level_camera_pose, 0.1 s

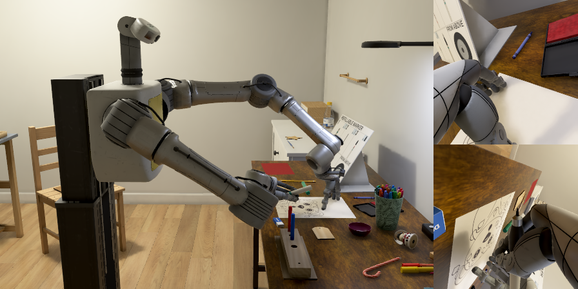R 284 563 1503, 92 36 15, -22 16 96, 0, tips 18 47 133, 25 55 135, 6 52 134, -11 59 131. L 439 608 1573, 1 100 2, -55 2 -83, 104, tips 9 9 133, 25 -112 135, 7 -113 135, -11 -113 131. Base. Camera 622, 0 23 97, 100 1 0
R571641626592536515478516596000t500500500i500500500m500500500r500500500 L610652643501600502445502417104t500500500i500500500m500500500r500500500 B500500500

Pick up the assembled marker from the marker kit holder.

Rt500509497i498491496m500498499r500498499 L610654644501600502445503417103t501498500m500498501
